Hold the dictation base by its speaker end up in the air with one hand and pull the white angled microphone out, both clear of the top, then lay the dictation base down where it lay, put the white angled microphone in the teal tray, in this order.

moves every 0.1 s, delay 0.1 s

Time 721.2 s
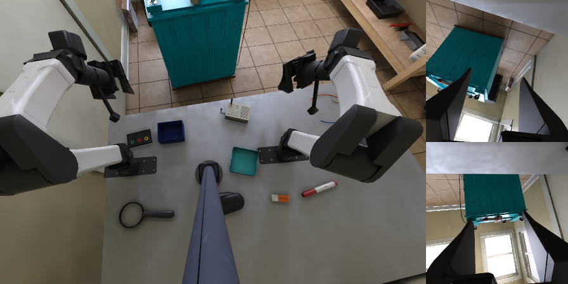C569 R572625360464569563413499451075 L413626350506582558402515489075

hold
R494500495498497496500 L508496500499506500500
R484500487494492490500 L521489499497514499500
R469500479491484484500 L535477502498523499500
R454499470490476480500 L547462508499531500500
R449500465492471476500 L555451513503536500500
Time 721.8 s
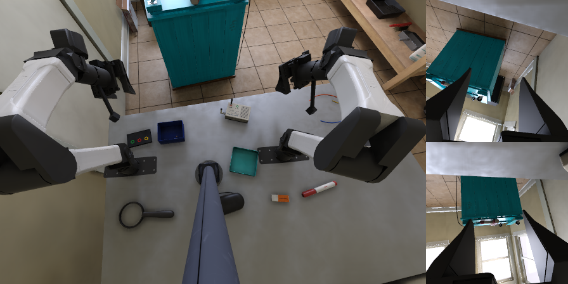C569 R567626358462572558417501444075 L416625350509582556401514495075

R451505460495469473500 L561447514505538500500
R457510462500471473500 L564455509505539500500
R464510470506476476500 L564467501504538500500
R471513476511481480500 L561479494502535501500
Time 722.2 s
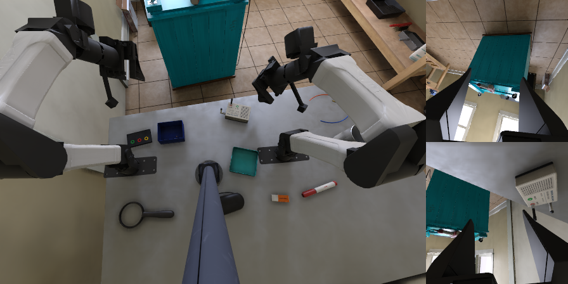C569 R547627348459583539445512417075 L433609357527578557405512529075

R477520478512485483500 L555487489500532501500
R484524482512489487500 L547489488500527501500
R490525487510493491500 L538489490501522500500
R495519494508498495500 L527490492501516500500
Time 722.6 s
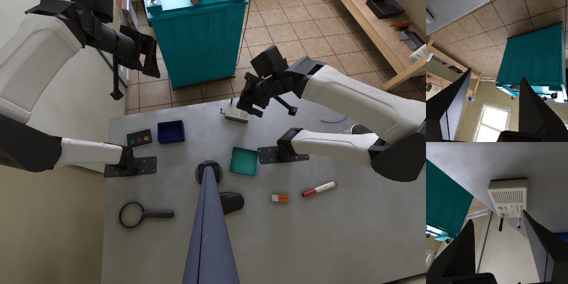C569 R536632338464587534472525407075 L450604356543576548418510556075

R498512501 L517492494
hold
hold
R497501505
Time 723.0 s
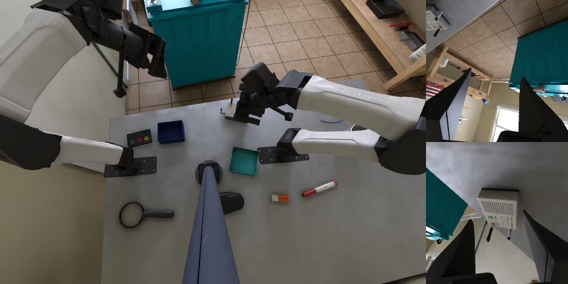C569 R536637336468588536477530407075 L456602354548575545425508565075

R491508503502503503500
R486516502500503504500
R485524500498501503500
R487527499496499502500
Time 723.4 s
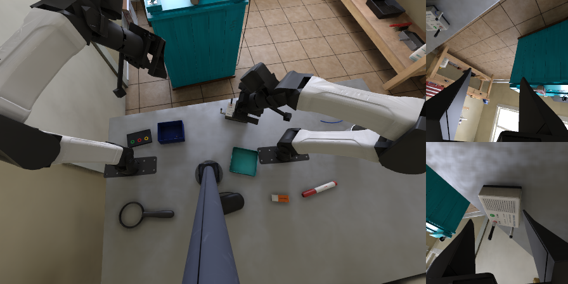C569 R534637337466586538475531408075 L455602354548576545425508565075

R487517504495497504500
R486505511494496508500
R490500515493497508500
R494501515491498507500
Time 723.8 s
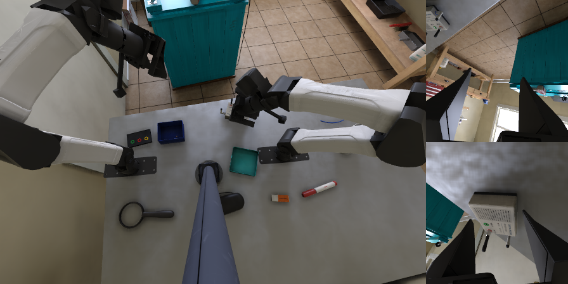C569 R532643337466588534475526407075 L455602354548576545425508565075

R492506509491497506500
R490512502491495506500
R488511499489494507500
R487506499486495508500
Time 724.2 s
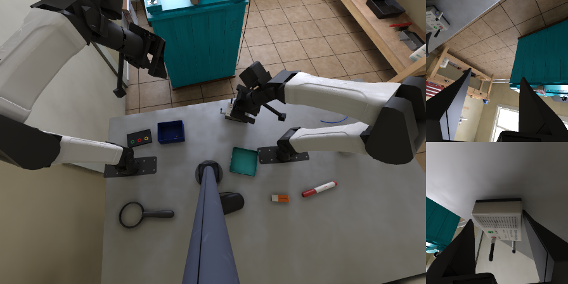C569 R533646339465590525473516405075 L455602354548576545425508565075

R490505502484497508500
R491504502483499507500
R492501502487499506500
R494500499
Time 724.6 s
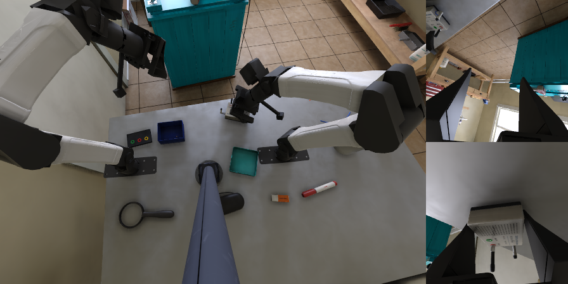C569 R532649340460591514473503404075 L455602354548576545425508565075

hold
hold
R497497500497498502460
R498497500498499501460
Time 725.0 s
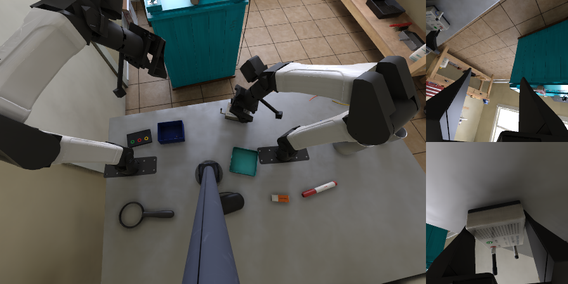C569 R531650340458590508473496404075 L456602354548576545425508565075

R498497500498499501490
R498497501498499501490
R498495500498499501490 L507497498499505499492
R497485499499497502500 L520493498503513499500
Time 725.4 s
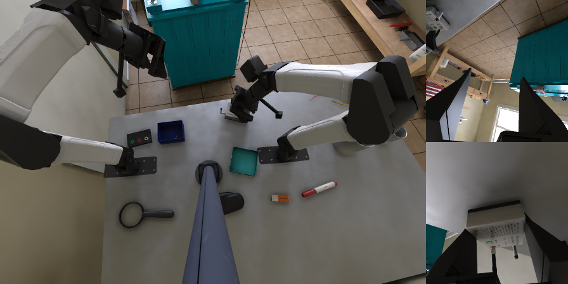C569 R531650339457590508474496404070 L456602354548576545425508565075

R496473497500494504500 L537489495508523498486
R494457496500490507500 L557487487511533497500
R492442496502486512500 L572488478513540495491
R490434498505481518500 L580494471512543495500
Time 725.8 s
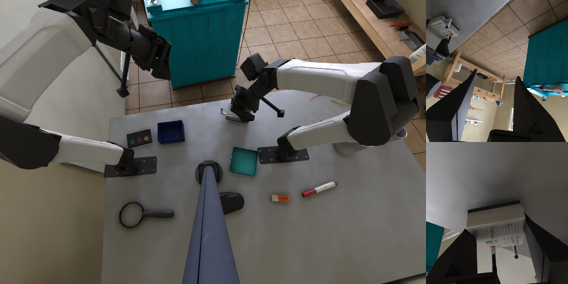C569 R531646338457590504477494403070 L464601351555574538437506578051

R491435497507477523500 L582502467511543495492
R493443495508475523500 L578509466509539495500
R495452493508476522500 L570514469508533496492
R494459494508479519500 L559519476506524497500
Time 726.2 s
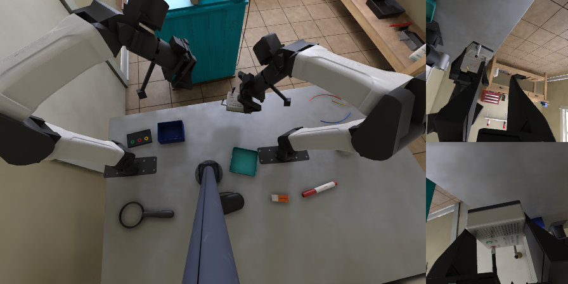C569 R531631340443582503492498400070 L486601340569570520472500596034

R493464496509484517500 L548525481504516499500
R492470498 L537528487502510500500
L527529490501506501500
L517523496
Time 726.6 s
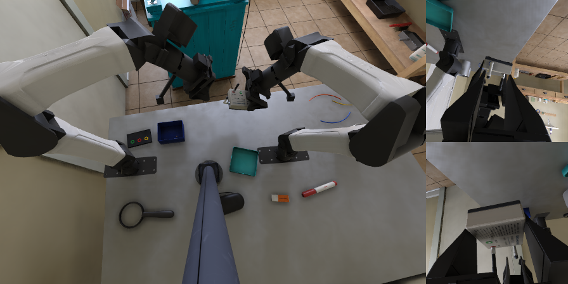C569 R531625339434576499505503400070 L499607332572569508490498599034

hold
hold
L505507504
L506507504502498499500
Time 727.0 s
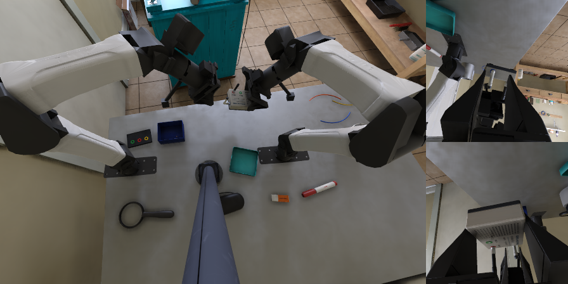C569 R530624338433575498507503400070 L502610331572569507493498600034

L516503504506498494500
L527501505510497489500
L535510503510498488500
L538516504508498490500
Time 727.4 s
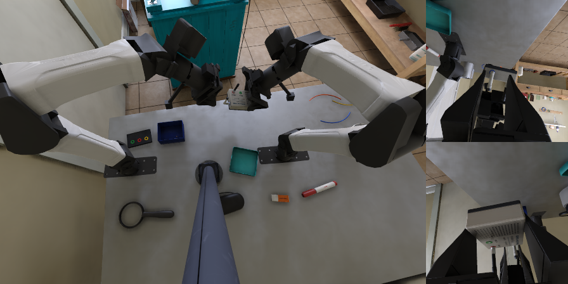C569 R530624338433575498507503400070 L505612331574566509493495600034

L536515507506498492500
L533512510504498494466
L524511509
hold
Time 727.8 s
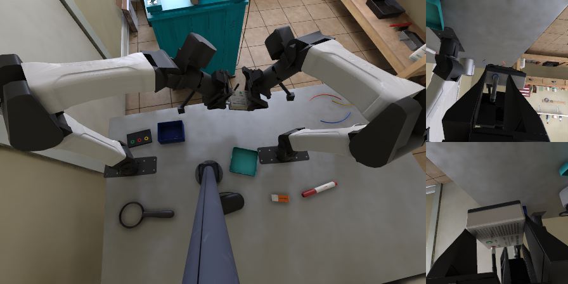C569 R530624338433575498507503400070 L514615331579561511493490599021

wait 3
R505498500501500498500 L497506502500497502500
R516510498499503491500 L487509500498497506500
R524515497498504486500 L480513500497496509500
R532518495497505482500 L474516499496495512500
R537521494497505479500 L470519497495494514500
R542522492496506476500 L465521497495494515500
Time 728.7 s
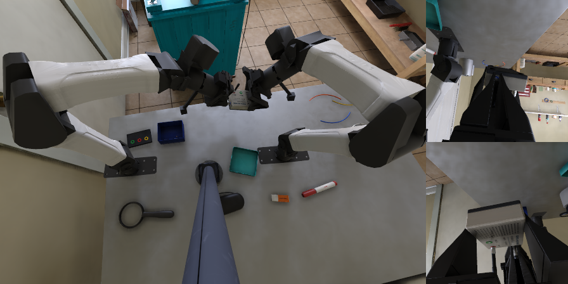C569 R531624338435576498507503400070 L514616331579561512493491599007

R545523492496506475500 L463523497494493516500
R547524492496506474500 L460523497494493517500
R545523492496506475500 L461523497494493517500
R530515491496503483500 L470515497
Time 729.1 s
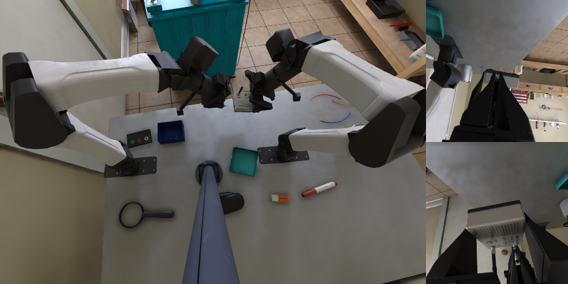C569 R539628338446584500502501400070 L510619331573567512490494599007

R519509494 L479509497
L484505498499497506500
R509505496498500495500
R507505496
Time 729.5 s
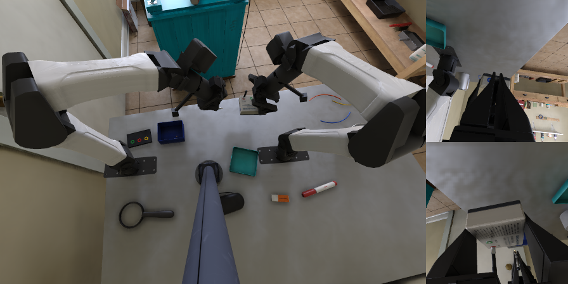C569 R543630337454589500501500400070 L506622330569572511489495599007

hold
hold
R490512508500510498500 L499503486500504507500
R476520518502519499500 L508504471500510511500
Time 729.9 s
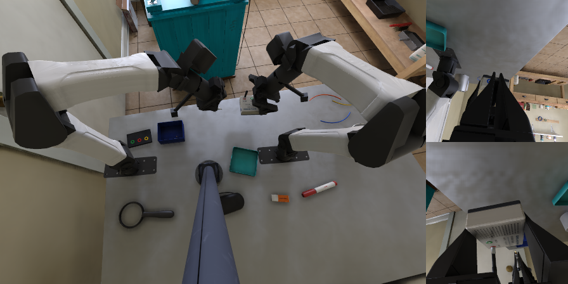C569 R544630337455589500501500400070 L505622330568573511489496599007

R461530522502525500500 L520499451500517515500
R453536523502526503500 L534493438501523516500
R461539519503523504500 L545488431503526513500
R474540515503518504500 L546492430504526511500
